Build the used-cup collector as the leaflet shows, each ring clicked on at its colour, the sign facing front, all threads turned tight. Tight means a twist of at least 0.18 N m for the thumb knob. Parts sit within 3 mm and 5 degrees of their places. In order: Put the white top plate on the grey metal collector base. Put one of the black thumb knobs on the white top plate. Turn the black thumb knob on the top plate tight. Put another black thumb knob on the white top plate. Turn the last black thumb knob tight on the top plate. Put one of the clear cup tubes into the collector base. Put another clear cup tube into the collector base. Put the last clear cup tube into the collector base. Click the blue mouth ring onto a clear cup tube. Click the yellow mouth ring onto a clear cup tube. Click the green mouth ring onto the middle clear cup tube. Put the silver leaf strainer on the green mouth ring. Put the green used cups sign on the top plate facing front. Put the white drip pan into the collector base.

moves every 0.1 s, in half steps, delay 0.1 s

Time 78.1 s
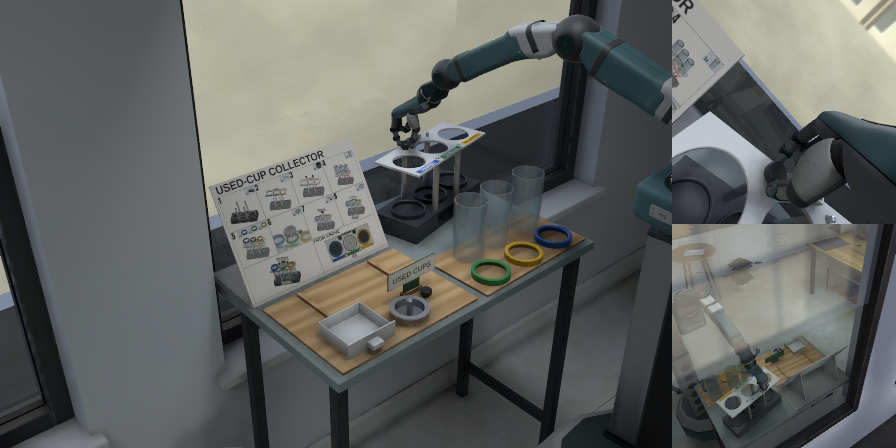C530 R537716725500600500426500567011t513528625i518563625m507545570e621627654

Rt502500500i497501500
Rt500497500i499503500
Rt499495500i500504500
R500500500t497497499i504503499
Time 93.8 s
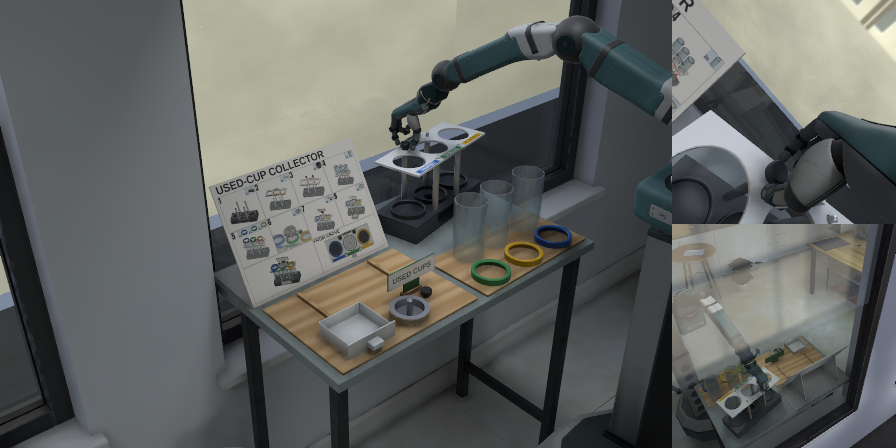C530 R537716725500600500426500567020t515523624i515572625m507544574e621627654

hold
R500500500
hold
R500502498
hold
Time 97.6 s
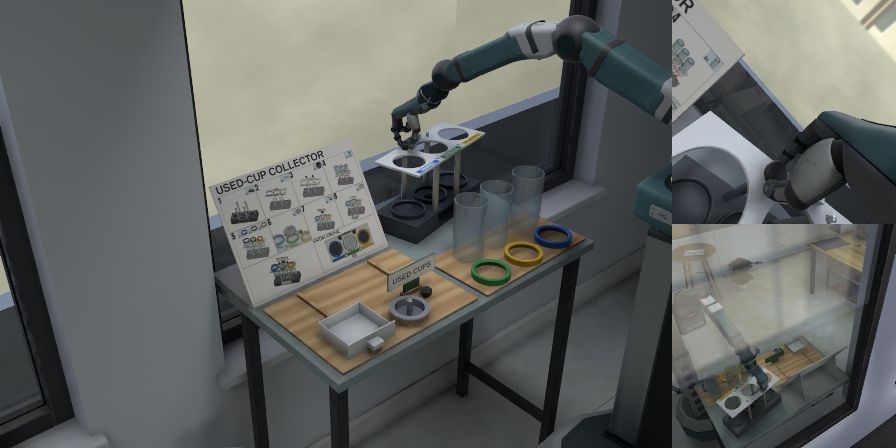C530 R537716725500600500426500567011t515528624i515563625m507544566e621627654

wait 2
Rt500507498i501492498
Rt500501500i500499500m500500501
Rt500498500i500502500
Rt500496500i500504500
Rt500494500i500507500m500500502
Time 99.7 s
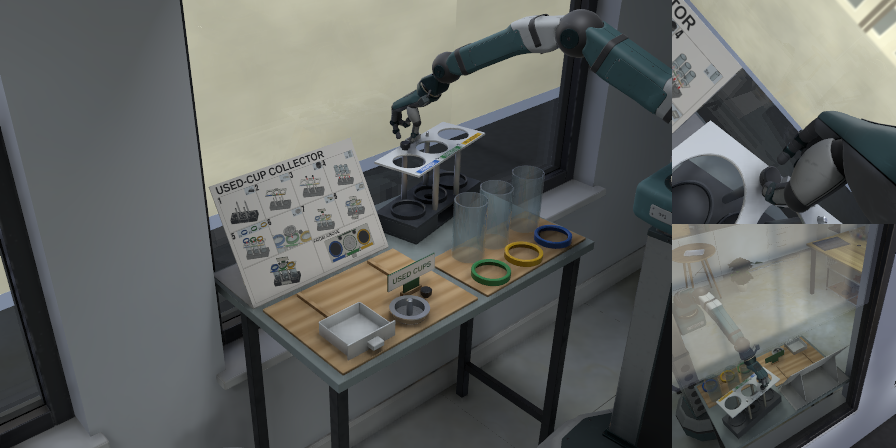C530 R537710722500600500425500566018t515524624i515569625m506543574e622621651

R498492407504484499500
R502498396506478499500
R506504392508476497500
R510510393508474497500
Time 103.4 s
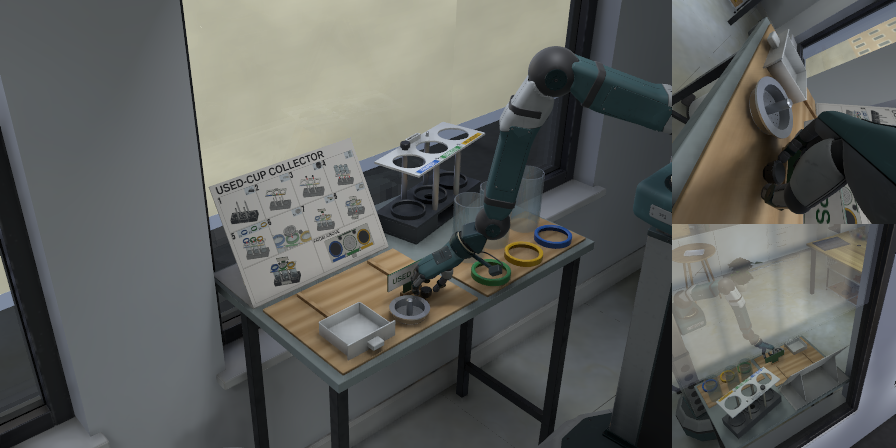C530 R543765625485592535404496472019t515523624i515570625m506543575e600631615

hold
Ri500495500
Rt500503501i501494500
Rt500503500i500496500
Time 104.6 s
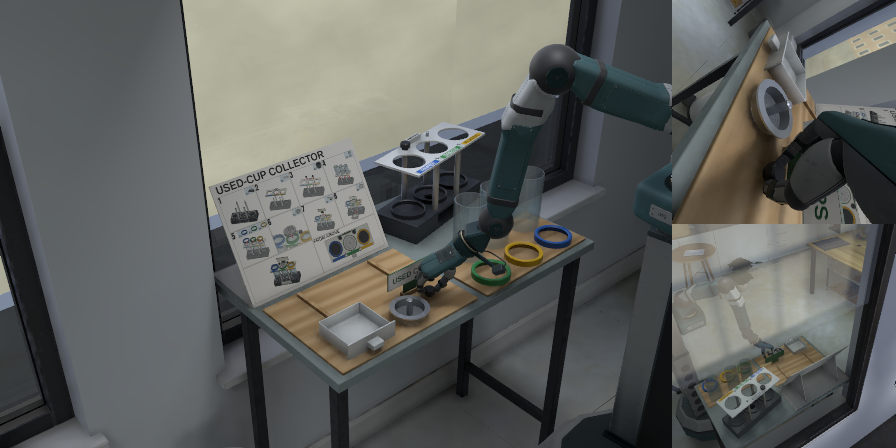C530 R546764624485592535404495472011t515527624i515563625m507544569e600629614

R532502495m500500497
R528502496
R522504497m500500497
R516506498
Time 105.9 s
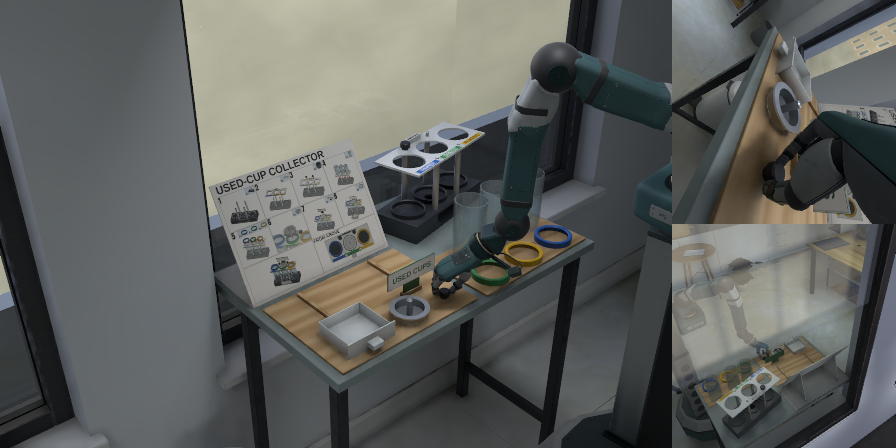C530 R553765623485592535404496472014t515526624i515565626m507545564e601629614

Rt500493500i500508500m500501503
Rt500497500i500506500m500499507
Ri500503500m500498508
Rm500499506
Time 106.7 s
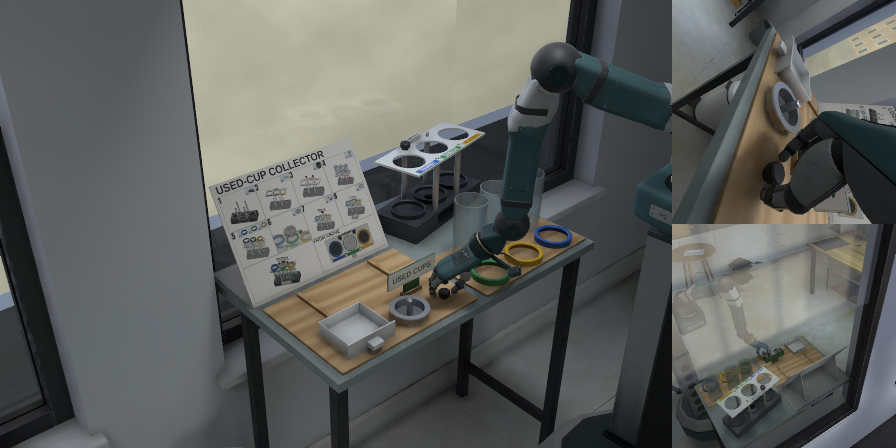C530 R553765623486593534404495473022t515521624i515572626m507543574e601629614

R498500500494506499500
R498498500494506499500
R498498502494506499500
R500500502494506499500
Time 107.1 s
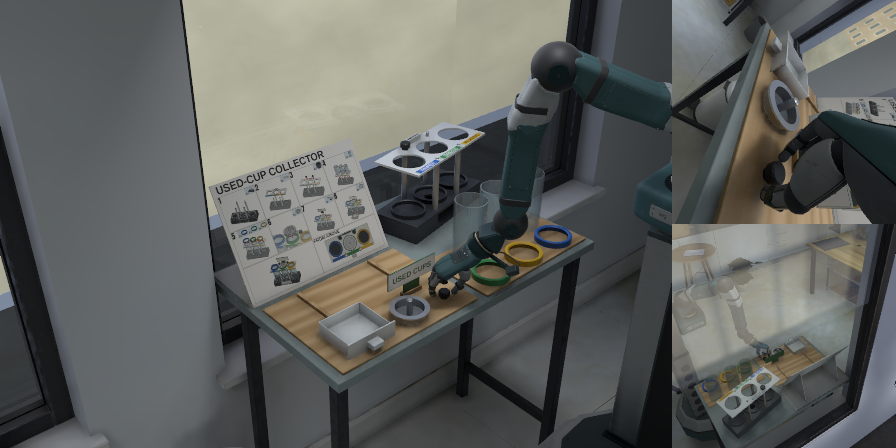C530 R553765623488595530402495479022t515521624i515572626m507544574e601628615

R500500502494506499500
R498500500494506499500
R498500500494506499500
R498500502494506499500
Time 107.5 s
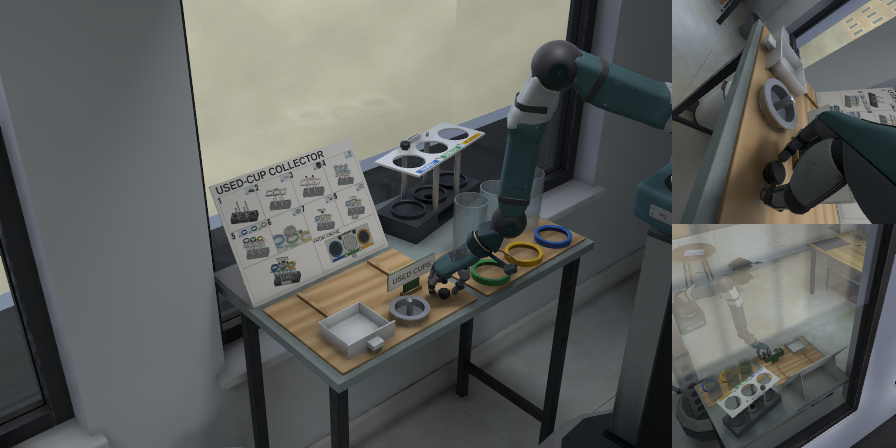C530 R553765623491596527402495483022t515521624i515572626m507544574e601628615

R500498502494508499500
R500498502494506499500
R500500502496506499500
R498500502494506499500
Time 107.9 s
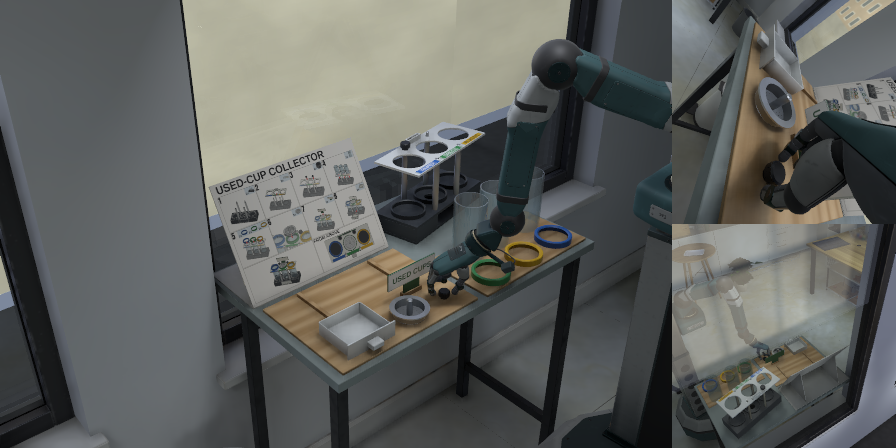C530 R553765624493597523401495489022t515521624i515572626m507544574e601628616

R500500500494508499500
R500500500494506499500
R500500502496506499500
R498500502496506499500
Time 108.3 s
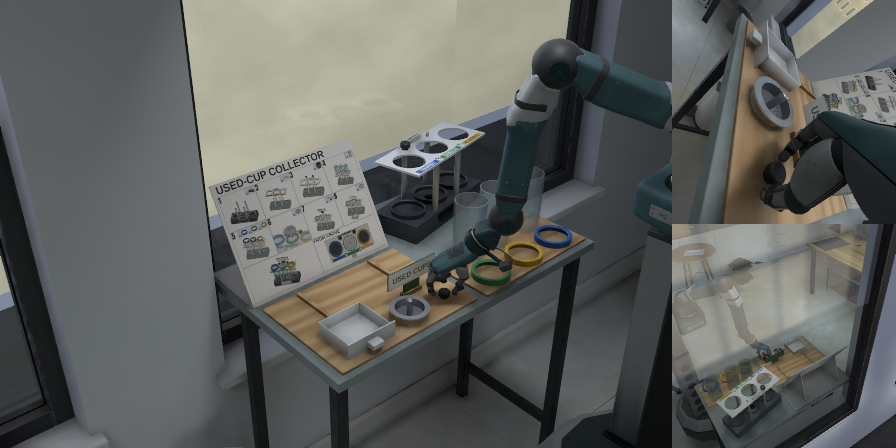C530 R553765624495598519400496494022t515521624i515572626m507544574e602627616

R498500502494508499500
R500500500494508499500
R500500500494506501500
R500500502496506501500
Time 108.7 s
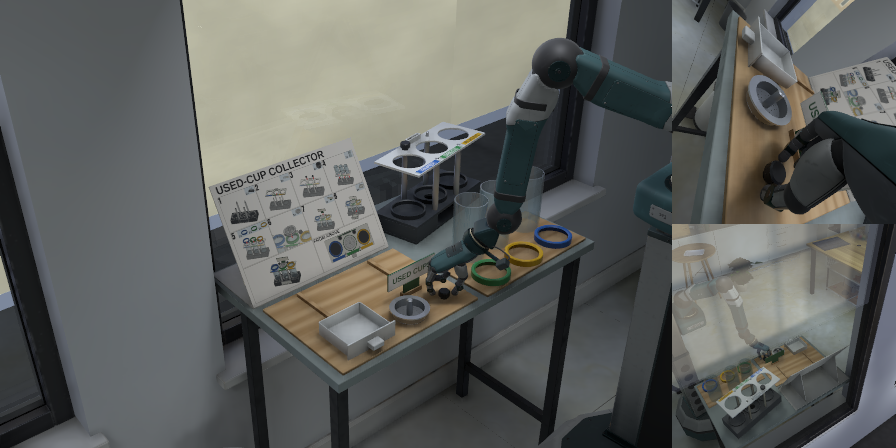C530 R553765624496599515400496500022t515521624i515572626m507544574e602627616

R500500502494506499500
R498500500494506499500
R498500500494506499500
R500500502494506499500
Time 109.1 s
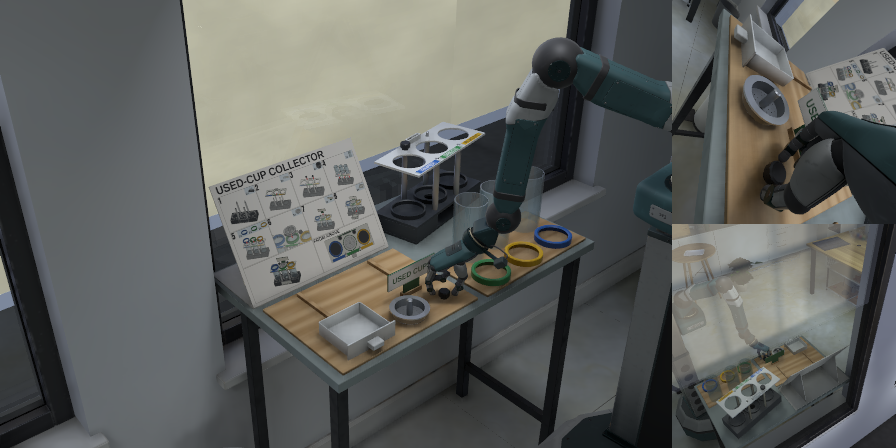C530 R553765624497599512400497505022t515521624i515572626m507544574e602627617

R500500502494508499500
R500500502494506499500
R500500502496506499500
R500500502496506499500
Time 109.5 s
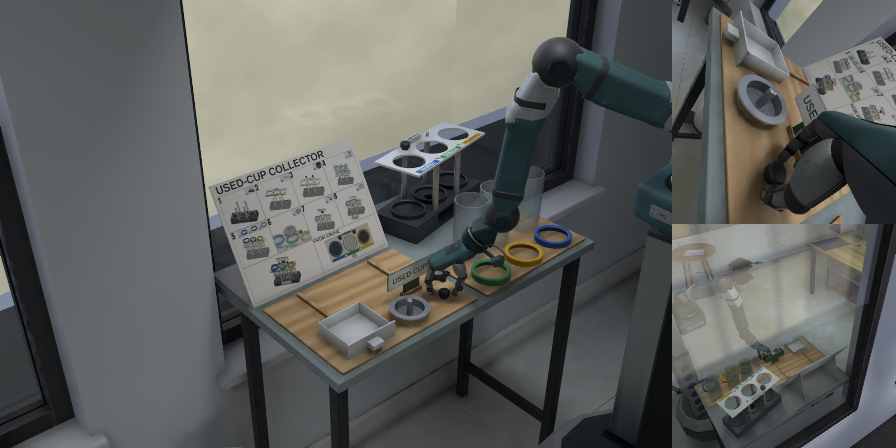C530 R553765624499600507401498510022t515521624i515572626m507544574e602627617

R500500500494508499500
R498500500494508499500
R498500502496506499500
R500500502496506499500
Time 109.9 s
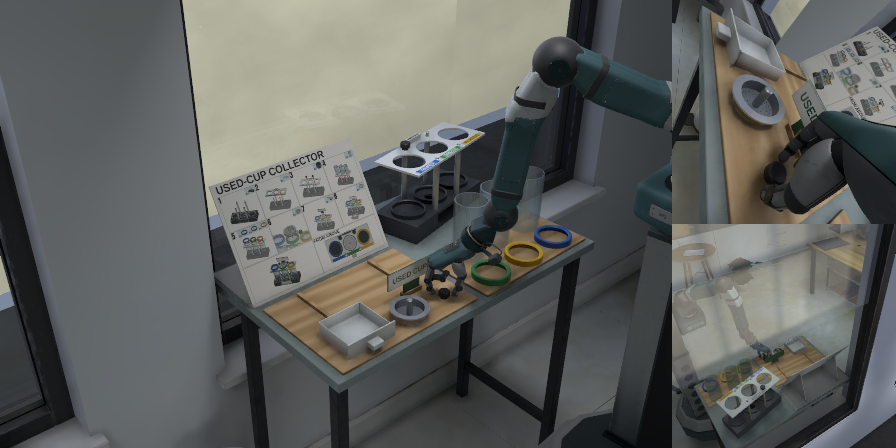C530 R553765624500600503401499516022t515521624i515572626m507544574e602627617

R500500500496506501500
R500500500496506501500
hold
hold
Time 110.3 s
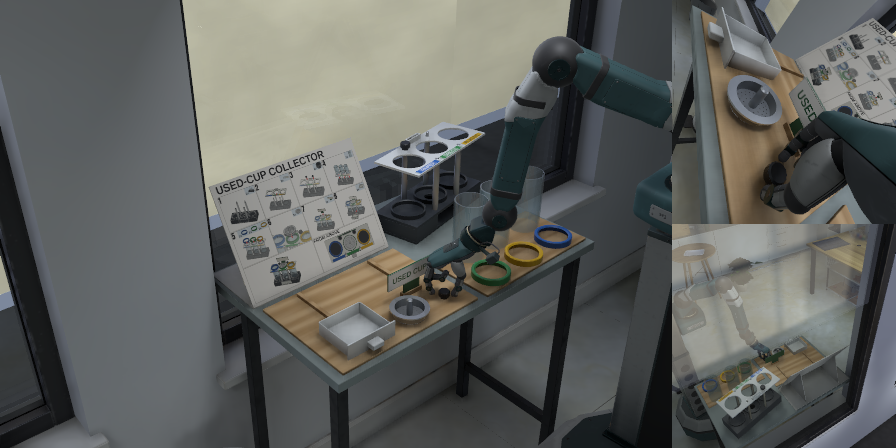C530 R553765624500600500402500520022t515521624i515572626m507544574e602627618

Rt500504500i500495500
hold
Rt500504500i500494500
Rt500504500i500494500
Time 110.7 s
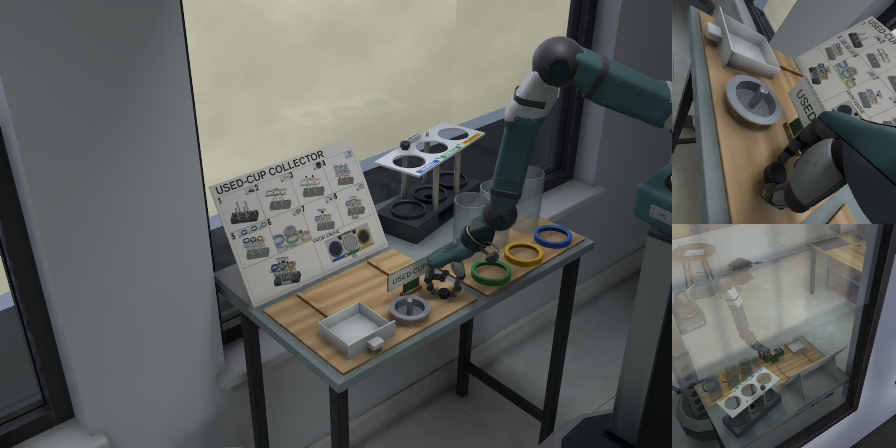C530 R553765624500600500402500520016t515524624i515568626m507544574e602627618

Ri500494500
Rt500501500i500496500
Rt500505499i501493498m499500499
Rt501513497i502487496m500500497
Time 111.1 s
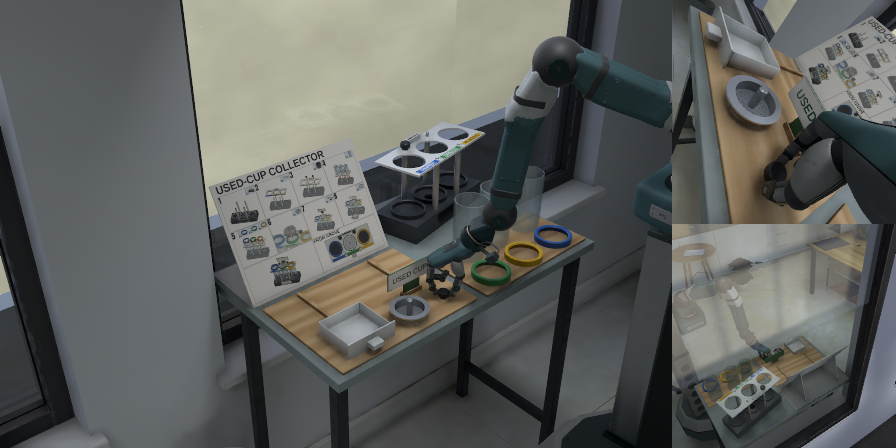C530 R553765624500600500402500520013t515526624i515563626m506544574e602627618

R500498500t502519495i503483494
R500482500m500500497
R502464502t501519495i503482494m500500497
R508446511500504500500m500500497
R512430524500506500500t501519494m500500497
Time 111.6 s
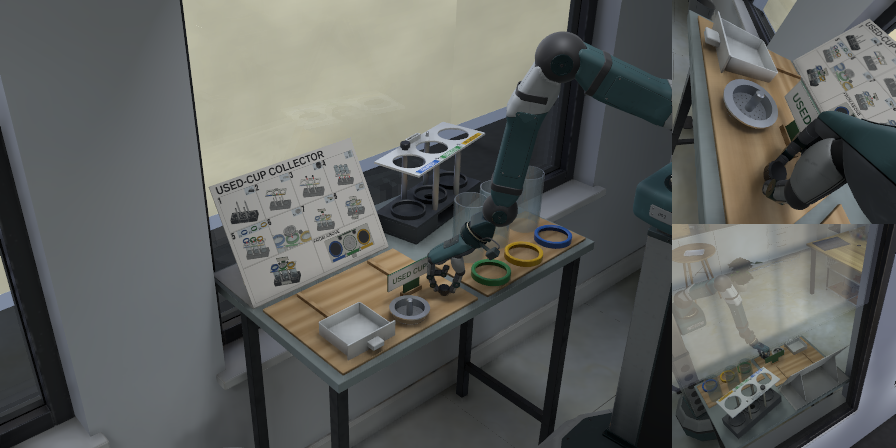C530 R553760625500600500402500521011t515527624i516563626m507544569e606620618

R516418540500510498500
R519414556500514498500m500500497
R518418568500516500500
R516422577500518500500t502518495i502481493m500500497
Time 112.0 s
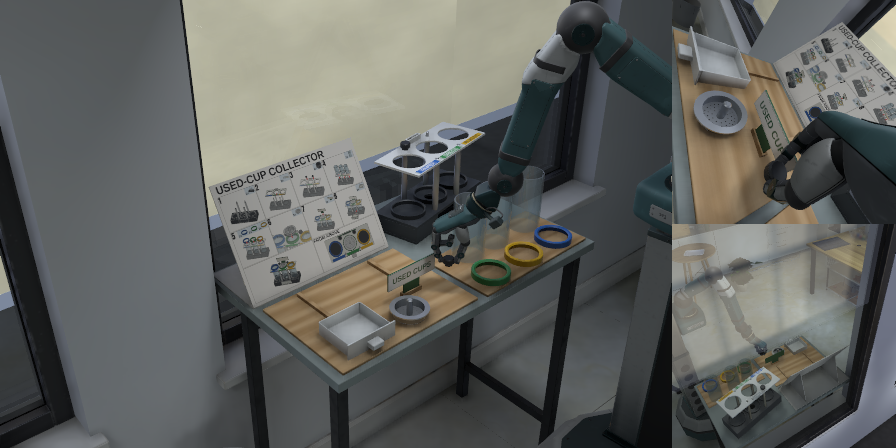C530 R556744632500600500404500528011t515528624i516563626m507544567e614609620

R513430585500518498500
R512436591500518498500
R509440596500518500500m500501498
R505444600500520500500
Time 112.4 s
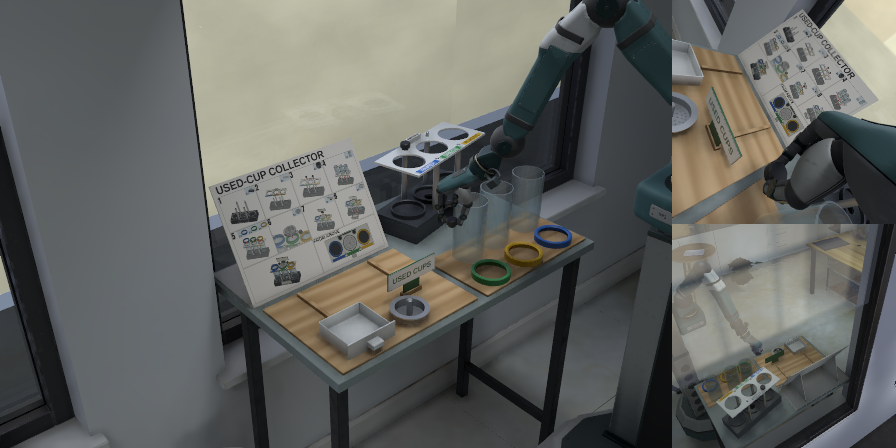C530 R559727652500600499409501542011t515528624i515563625m507544564e628598626

R504452603500518500500
R500458605502518500500
R498462608502518500500
R498466608500518500500
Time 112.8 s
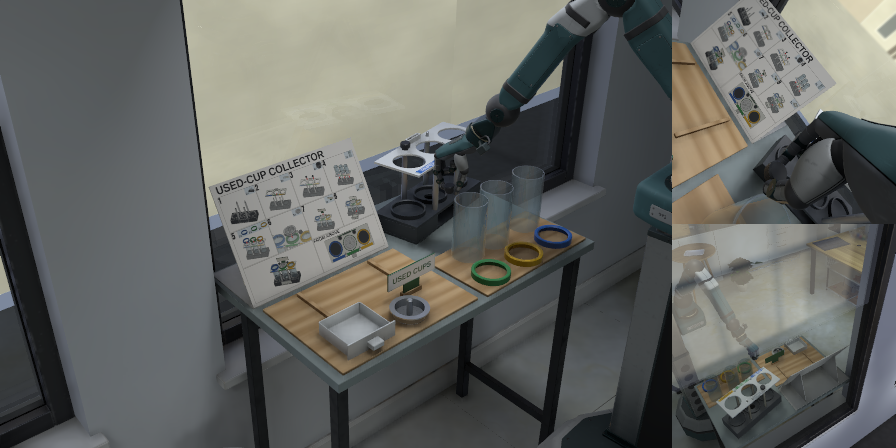C530 R559717674500600499416501555011t515528624i515563625m507545562e633597632

R498470608500516500500
R497476610502514500500
R495478612502514500500
R493482610500514500500
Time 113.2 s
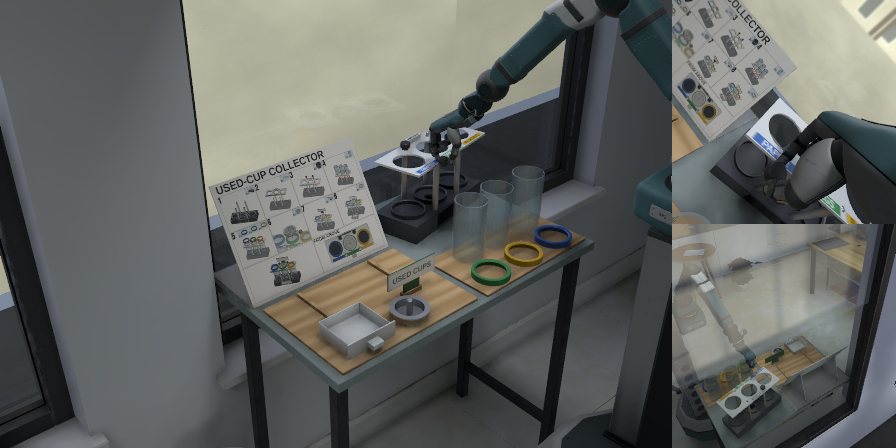C530 R558711697501600499424501564011t515528624i515563625m507545562e633601640

R493484610500514500500
R493488610502512502500
R491490611502512502500
R490492609502512502500
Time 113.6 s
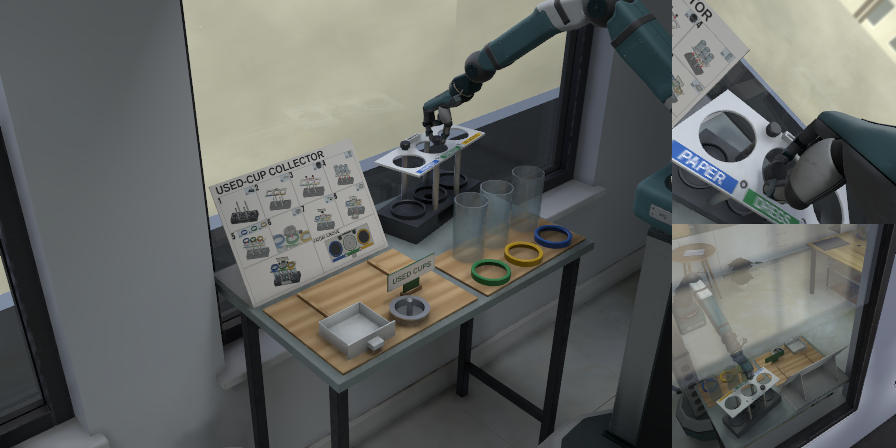C530 R556708721501600499430501572011t515528624i515563625m507545562e631611651

R492496604502510500500
R492498594502508500500
R493500572502506502500
R495504547502504502500
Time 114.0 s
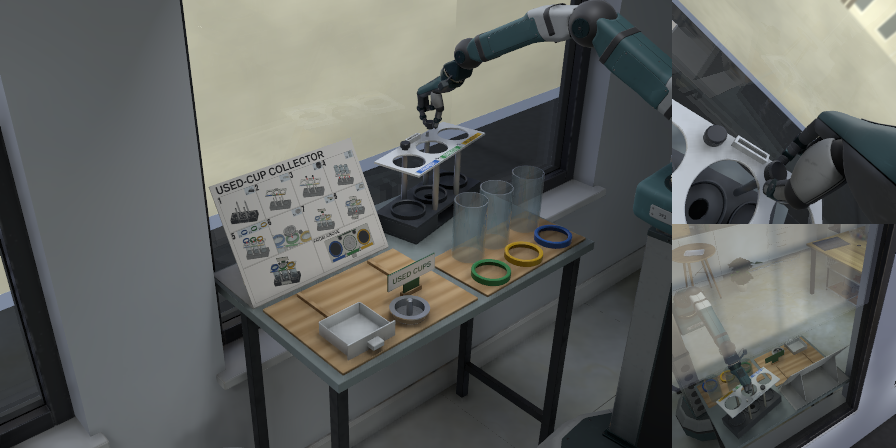C530 R555707741501600499435502576011t515528624i515563625m507545562e629622659

R500512524
R501520508
R500514500
R500506498
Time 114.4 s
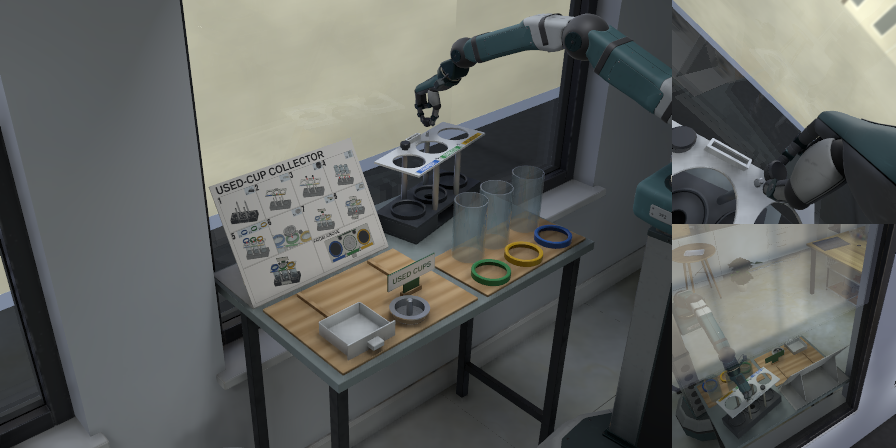C530 R554710747500600499437501577011t515528624i515563625m507545562e628629663

hold
hold
R500502500
R502506498
R502508498
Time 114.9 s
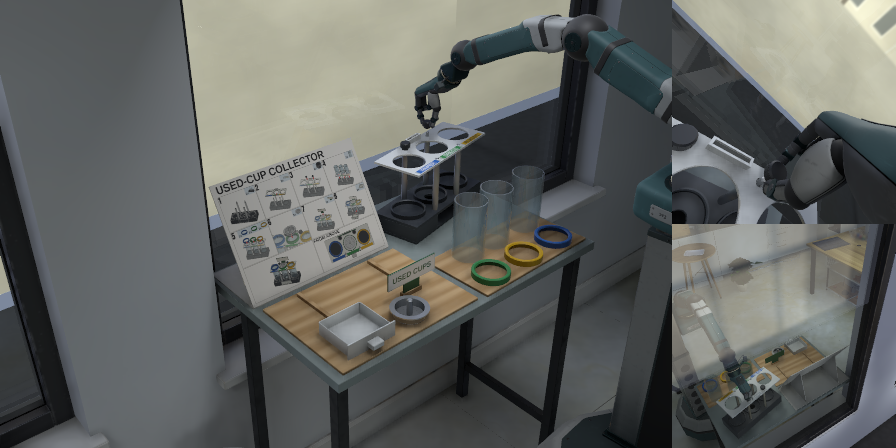C530 R554710747500600500437500577011t515528624i515563625m507545562e628629663

R502508498
R502508498
R500508500
R500510500
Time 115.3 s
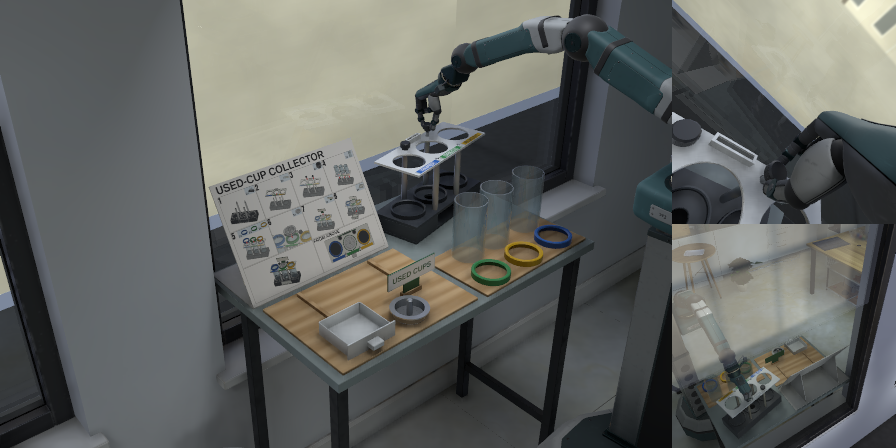C530 R554712747500600500437500577011t515528624i515563625m507545562e628629663

R500510500
R500508500
R500510500
hold
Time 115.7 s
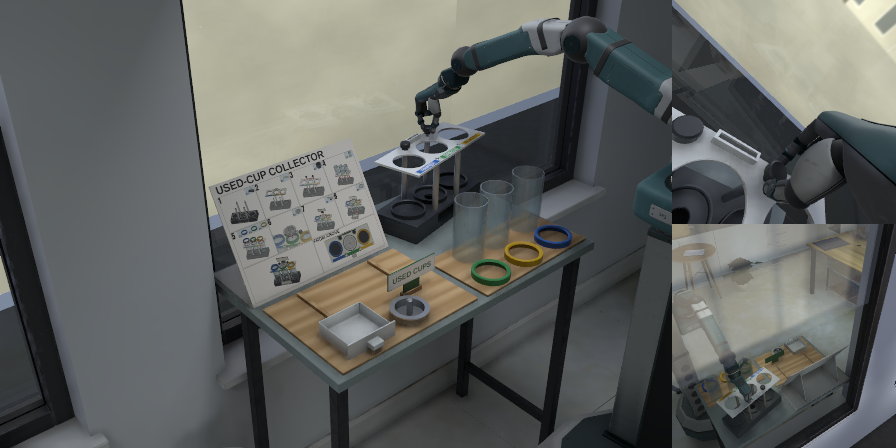C530 R554714747500600500437501577011t515528624i515563625m507545562e628630663

R500502500
R500500500
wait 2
Rt501509498i502492498m500500501
Rt500496500i500504500m500500502
Rt498495500i501505500m500500503
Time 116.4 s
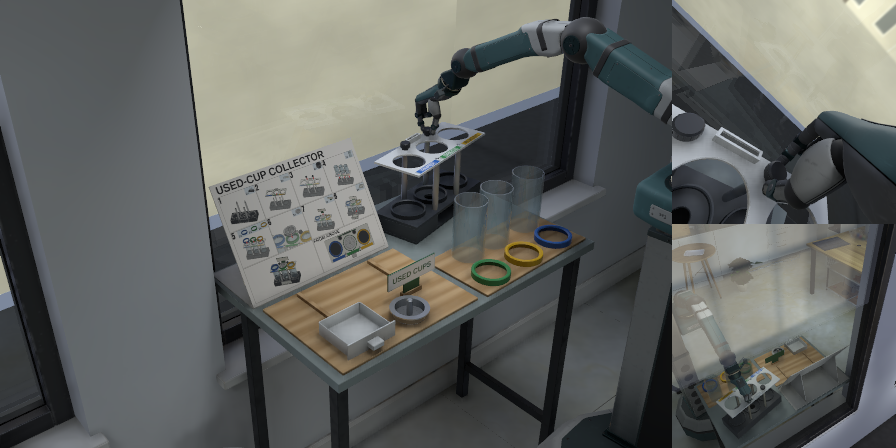C530 R554715747500600500437500577013t516526624i516564626m507545563e628631663

Rt493497500i506503500
Rt487502500i512498500m500500502
Rt486507500i514494500m500499502
Rt490508500i509492500
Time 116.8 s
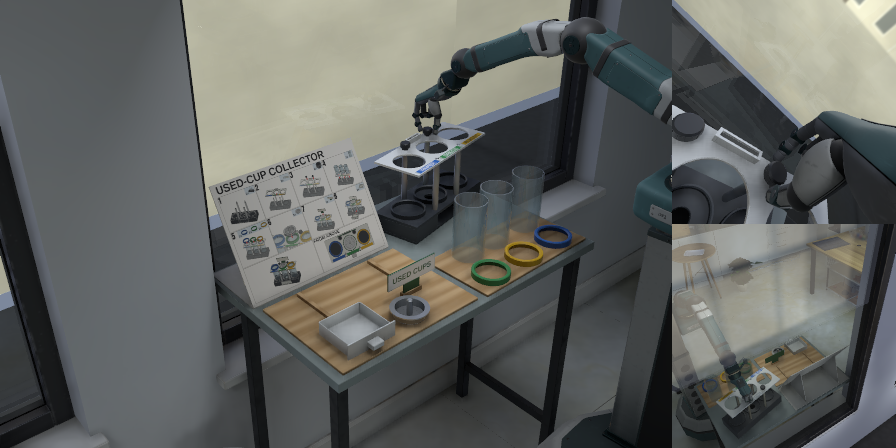C530 R554715747500600500437500577014t503526625i527564626m507544566e628631663

Rt500510500i501490499m500500502
Rt509514499i494486496
Rt512516497i491484494
Rt514510499i493487495
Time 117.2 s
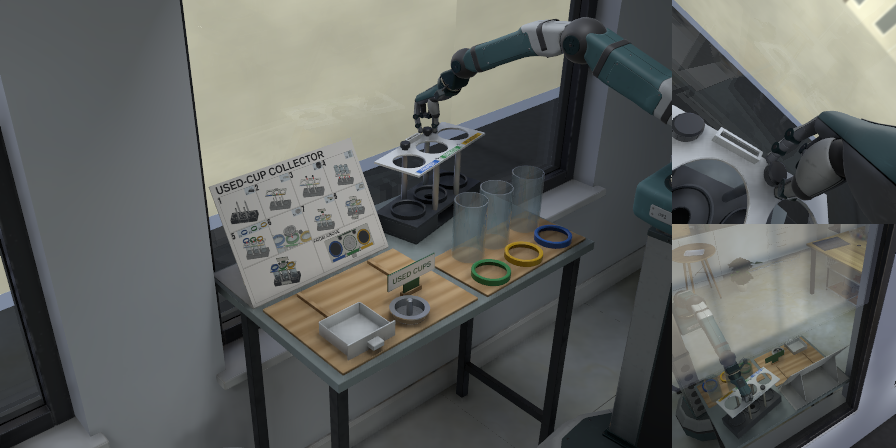C530 R554715747500600500437500577002t502534625i529557625m507544568e628631663

Ri493487495
Rt514510498m500500501
Rt514511497i493487494
Rt514513496i493486494
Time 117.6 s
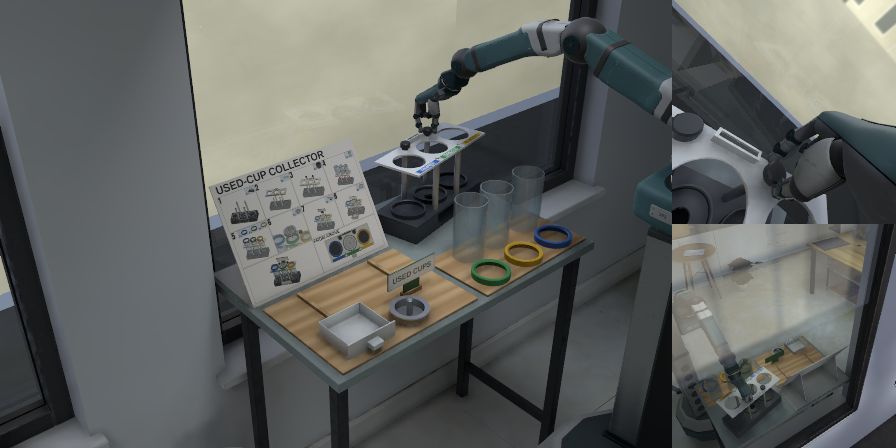C530 R554715747500600500437500577006t505531625i526559626m507544569e628631663

Rt514514495i493486493
Rt513516495
Rt512517495i496484494
hold
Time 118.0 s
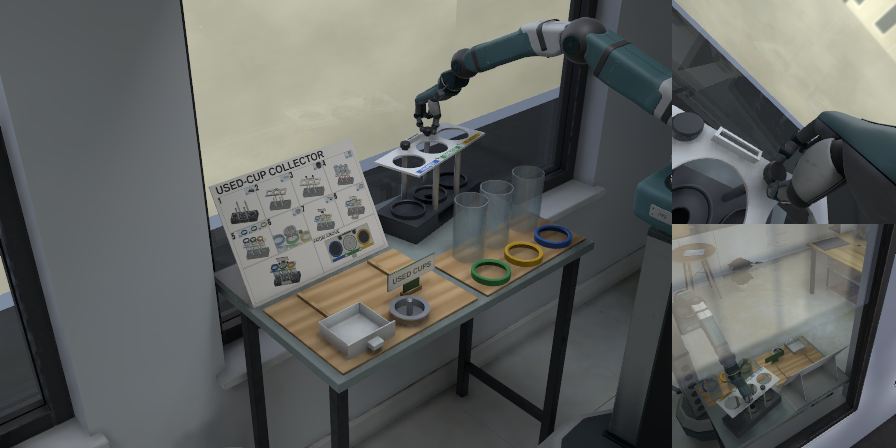C530 R554715747500600500437500577011t512527625i518562626m507544569e628631663

Rt503499500i497501500
Rt501496500i499504500
Rt500496499i501504499
Rt496498499i505502499
